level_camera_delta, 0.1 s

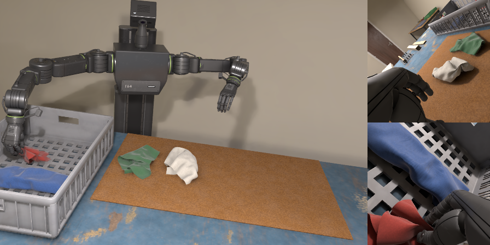R -543 745 1236, 4 93 36, -10 36 -93, 0, tips 12 29 105, 18 41 105, 2 41 105, -11 39 102, -23 39 92. L 236 620 1549, -7 99 -15, 41 17 90, 40, tips 13 -13 104, 18 -66 105, 3 -65 105, -11 -66 102, -23 -68 92. Base. Camera 807, 4 41 91, 99 -10 0

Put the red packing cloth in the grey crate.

R499516490493500501501t503526489i498486493m502494497r500501500l500501500 L500500500500500500500t500500500i500500501m500500500r501500499l500500500
